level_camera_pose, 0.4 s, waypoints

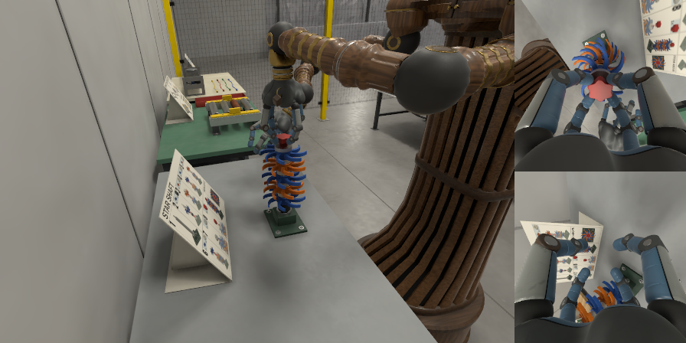R -16 469 1043, -65 71 -28, 74 50 -45, 69, tips 0 -44 179, 45 0 179, 0 45 178, -45 0 178. L 64 331 831, 0 100 0, -84 0 -54, 41, tips 0 30 177, 30 -1 177, -2 -31 177, -31 2 178. Base. Camera 669, -3 48 88, 100 6 0
R496617511435571472574550455069t500500500i500500500m500500500r500500500 L516583458500600500416500446041t500500500i500500500m500500500r500500500 B500500500

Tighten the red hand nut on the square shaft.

Ri501500500 L516582458500600500405500470026t500475486i465505478m506536477r538494476
